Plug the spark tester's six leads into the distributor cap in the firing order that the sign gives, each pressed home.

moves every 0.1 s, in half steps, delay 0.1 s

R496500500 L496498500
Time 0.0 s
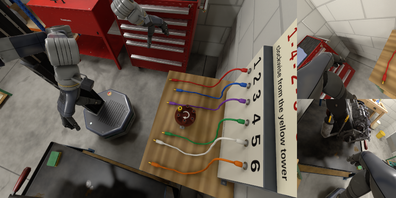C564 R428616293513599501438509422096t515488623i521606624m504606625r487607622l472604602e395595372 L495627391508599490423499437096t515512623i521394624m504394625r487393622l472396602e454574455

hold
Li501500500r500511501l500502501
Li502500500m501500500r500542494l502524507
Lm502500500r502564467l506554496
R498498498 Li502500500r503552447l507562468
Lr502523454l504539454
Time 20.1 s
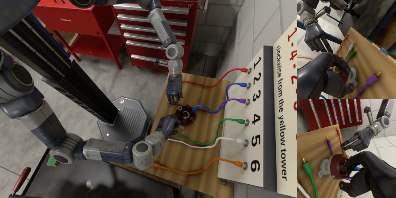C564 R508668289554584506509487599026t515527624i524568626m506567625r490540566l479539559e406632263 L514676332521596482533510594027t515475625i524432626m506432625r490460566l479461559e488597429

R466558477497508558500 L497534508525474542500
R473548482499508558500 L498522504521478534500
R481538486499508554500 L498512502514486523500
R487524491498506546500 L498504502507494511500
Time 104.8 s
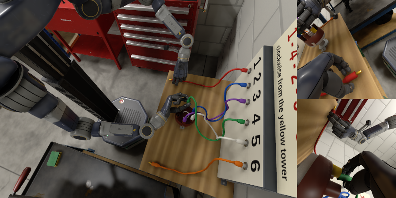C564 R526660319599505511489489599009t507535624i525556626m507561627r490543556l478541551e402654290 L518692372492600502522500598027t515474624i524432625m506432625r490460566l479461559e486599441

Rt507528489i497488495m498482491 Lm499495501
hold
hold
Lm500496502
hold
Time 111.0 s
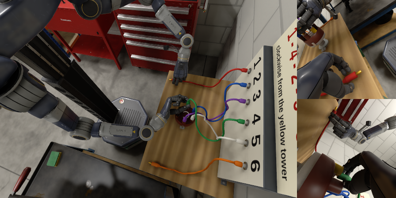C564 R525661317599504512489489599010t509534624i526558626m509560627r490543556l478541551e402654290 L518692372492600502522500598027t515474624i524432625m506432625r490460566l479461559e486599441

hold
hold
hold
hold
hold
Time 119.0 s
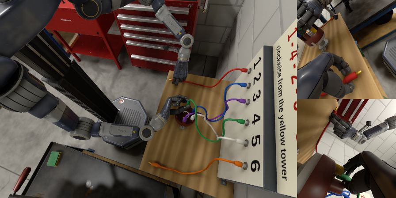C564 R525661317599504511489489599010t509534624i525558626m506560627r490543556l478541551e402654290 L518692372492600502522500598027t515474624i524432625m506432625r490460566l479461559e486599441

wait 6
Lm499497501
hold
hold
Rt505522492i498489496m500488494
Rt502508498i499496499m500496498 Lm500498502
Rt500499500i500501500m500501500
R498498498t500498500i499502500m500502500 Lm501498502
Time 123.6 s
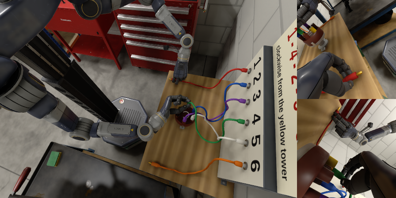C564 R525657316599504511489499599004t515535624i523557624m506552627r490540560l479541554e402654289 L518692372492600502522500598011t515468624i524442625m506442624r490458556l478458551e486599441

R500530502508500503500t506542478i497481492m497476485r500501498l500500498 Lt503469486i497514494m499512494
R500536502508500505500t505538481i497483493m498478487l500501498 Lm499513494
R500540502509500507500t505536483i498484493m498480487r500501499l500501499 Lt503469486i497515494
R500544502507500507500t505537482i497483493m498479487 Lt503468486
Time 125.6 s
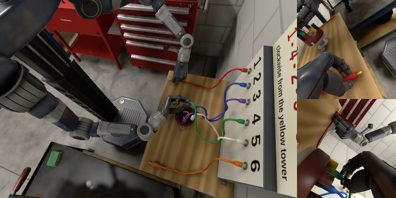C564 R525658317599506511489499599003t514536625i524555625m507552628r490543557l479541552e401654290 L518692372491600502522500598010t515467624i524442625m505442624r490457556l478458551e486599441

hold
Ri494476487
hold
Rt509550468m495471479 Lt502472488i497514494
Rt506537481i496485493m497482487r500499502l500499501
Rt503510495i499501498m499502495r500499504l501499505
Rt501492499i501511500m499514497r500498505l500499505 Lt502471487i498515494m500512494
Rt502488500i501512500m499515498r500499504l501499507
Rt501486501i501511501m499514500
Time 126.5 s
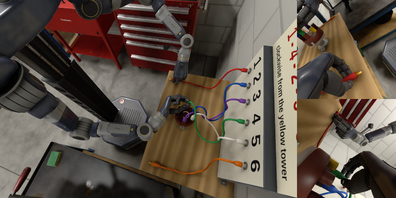C564 R525658317599505511489499599007t514536623i523560625m507557625r490541560l479540555e401654290 L518692372491600502522500598010t515467624i524442625m505442624r490457556l478458551e486599441

Rt501492501i500505501m500505501r500500502l501499503
Rt500499500i499500500r500500502
Ri500498500l500500501 L498496500498500500500
Rm500499500r500500502 L496478500496500498500
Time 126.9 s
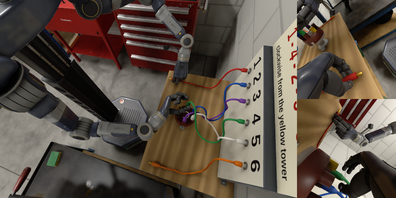C564 R525658317599506511489500599030t515524624i523569626m506569626r490541563l479539559e401654290 L518692372492600502522500598010t514467624i525442625m506442624r490457556l478458551e486599441

R494498497 L494454497492496495500
R485494493499502506500r500500502 L493434491482492494500
R471492484503506516500 L491426485472486496500
R449496466505508533500 L490434479466484497500
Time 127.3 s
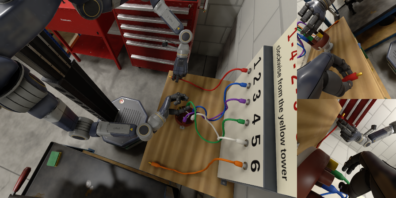C564 R523658316599509510490499599028t515525624i524568626m506568626r490541565l479539560e399655291 L518682371495600492518509598010t514467624i525443625m506441625r490457556l478458551e480596450

R435500442508512545500 L490446475462482499500t504471487
R432506424510516551500 L488454471460482497500
R437514414510516553500 L489456469462482493500
R444520409510514553500 L489458467463482489500
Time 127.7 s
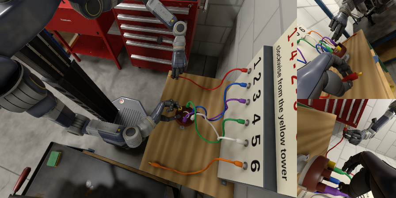C564 R511659305593536503499493600028t515525624i524568626m506568626r490541566l479539560e394655296 L516671365499594467507533594010t514467624i525443625m506441625r490457556l478458551e471602456

R448522405510514551500 L487458465465484483500
R452524404510516553500 L487460463468486477500
R454528404508516553500 L487464463470486473500
R458530404508514553500 L487468461472488470500t505471487i496515494
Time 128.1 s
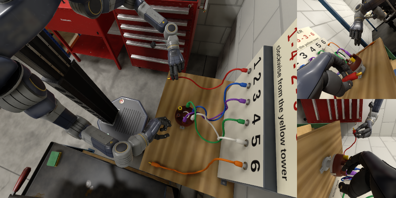C564 R498666282569573497517488598028t515525624i524568626m506568626r490541566l479539560e398654288 L514661356518580442502558581010t514467624i525442625m506441625r490457556l478458551e454619459

R462534404510514551500 L487472459477490466500
R466538409510514551500 L489478459481492462500
R467540413508516551500 L491482459483492460500
R476540428508516551500 L491486459485494461500
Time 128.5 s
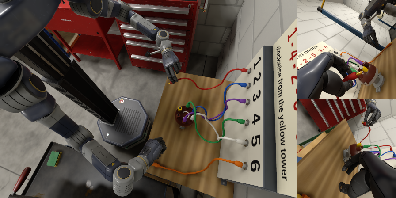C564 R489674264540592497529490595028t515525624i524568626m506568626r490541566l479539560e404651277 L513655348539564433511569572010t515467624i525442625m506441625r490457556l478458551e444630453

R484538446508514549500 L491490459489496459500
R493530469506510543500 L493494461494498457500
R497520486503508532500 L495494461498500458500e477542442
R500508498501506516500 L497496464502500458500i496517493e486532447
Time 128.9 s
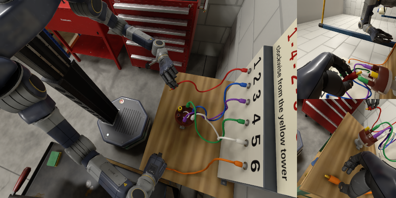C564 R484682252504600501541498591028t515525624i524568626m506568626r490541566l479539560e412644265 L513652338558543430530568567010t516467624i525442625m506441625r490457556l478458551e435643441

R498500502500502504500 L497498464504500456500
L497500464508502456500
L499502464512502459500
L503504466515500461500
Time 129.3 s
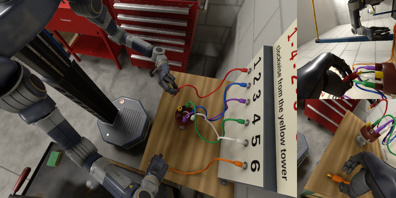C564 R484684251497600501543500590028t515525624i524568626m506568626r490541566l479539560e414642264 L513651330568524431550553568010t516467624i524442625m506441625r490457556l478458551e433649431

L505508468517500461500
L505512468517502461500
L505514470519502462500
L504516474521500464500
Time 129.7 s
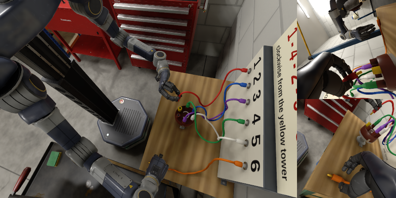C564 R484684251497600501543500590028t515525624i524568626m506568626r490541566l479539560e414642264 L515652322573511433563527573010t516467624i524442625m506441625r490457556l478458551e438650426

L506514476519500469500
L503510484514500479500
L503504492509500487500
hold
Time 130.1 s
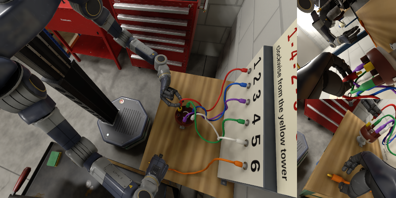C564 R484684251497600501543500590028t515525624i524568626m506568626r490541566l479539560e414642264 L516656317575504433567500575010t516467624i524442625m506441625r490457556l478458551e443649425

L498500500500500498500
hold
hold
R500508502 L496500498
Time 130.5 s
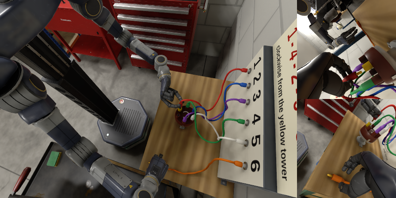C564 R484684251497600501543500590028t515525624i524568626m506568626r490541566l479539560e414642264 L516656316575503433567499575010t516467624i524442625m506441625r490457556l478458551e443649425

R502520502 L492504495
R500530502502500500500 L494508497
R498534502 L496508500
R498528502 L498508502498500502500
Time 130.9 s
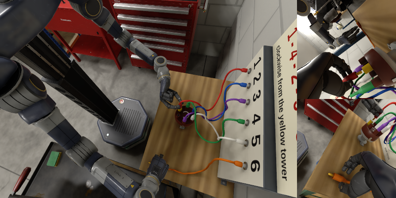C564 R484689251497600502544500590028t515525624i524568626m506568626r490541566l479539560e414643264 L516657315575503433567499575010t516467624i524442625m506441625r490457556l478458551e442650424

R498518502 L500510504496500506500
R500508500 L501510506491498509500
L501510506489498509500
L502508504494500505500
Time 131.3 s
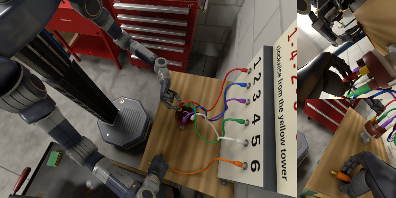C564 R485692251497600502543500590027t515525624i524568626m506568625r490541566l479539560e414643264 L516659316575503434566506575010t515467624i524442625m506441625r490457556l478458551e440651422

hold
hold
hold
Rt500507500i500494500m500495500 L500508502500500502500t507458476i495525487m499520489
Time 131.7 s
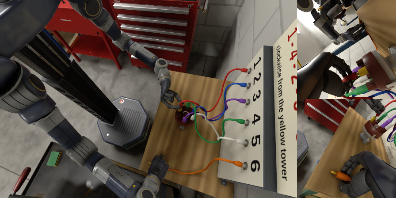C564 R485692251497600502543500590027t515525624i524568626m506568625r490541566l479539560e414643264 L516660316575503434566508575010t515467624i524442625m506441625r490457556l478458551e440651421

R498500502t500510500 L500512502498500504500t510447461i494532481m498527483
Ri500494500m500495500 L500514502493500507500t510446460
Rt500503500i500494500m500495500 L500518504491500509500t511446458i495533480m498529482
Rt500498500i500498500m500495500 L500524504491500511500t512446459
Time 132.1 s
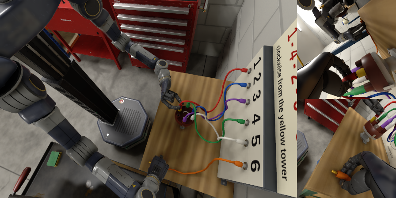C564 R484692251497600502543500590015t515533624i524562626m506563625r490541566l479539560e414643265 L516661316574503433566514574009t513466623i523442625m506441625r490457556l478458551e439651420

Rt502521492i498488496m500490496r500500499l500500499 L504528502491500511500
Rt506543477i496480491m499482490r500500497l500500497 L504530502491500511500m498531480
Rt508549468i495476487m499478486l501500497 L504532504491498511500i495531483
Rt507545472i495477489m498479488r499500497 L502530504
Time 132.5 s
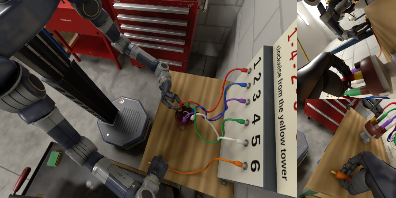C564 R484692251497600502544500590010t515535623i524559625m506560625r491541564l479539557e414643264 L517663316574502432565527571008t508465622i522443625m506439626r490457556l478458551e439652417

Rt507543475r499500497l501501497 L500526502
Rt506539478i495478490m499480489 L500516502514498495500
R502500502t505535482i494482492m496482491r500500497 L500504504523498488500
Rt504530486i496486494m495485493r500501497l500500498 L498496502523500484500
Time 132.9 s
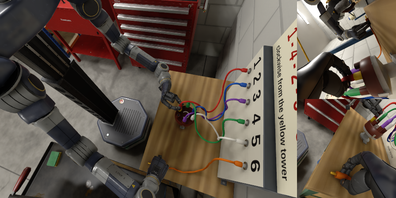C564 R484692251497600502544500590010t515535624i523559625m510561625r490541560l479540555e414643264 L517663316574503433565520573009t509465623i523443625m506440626r490457556l478458551e439652418

Rt504525490i499488496m496488495l500500498 L498490502519500484500
Rt504523491i498489496m499489495r500501497l500500498 L498492502513500489500
Rt503522492m499490495l500501498
Rt503521492m499490496r500501498 L498494502t511445458i494531481m498529480
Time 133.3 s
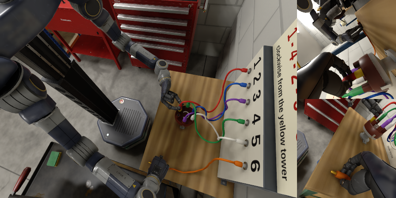C564 R485692251497600502543500590011t516534624i524560625m507561625r490542558l479540553e414643264 L516662316575505433566509575009t513466623i523443626m506442625r490457556l478458551e440651421

Rt503525490i498487495m499489495
Rt504529487i498486494m499487494r500501499l500501499 L498498502
hold
Ri498486495 L498498502500500500500
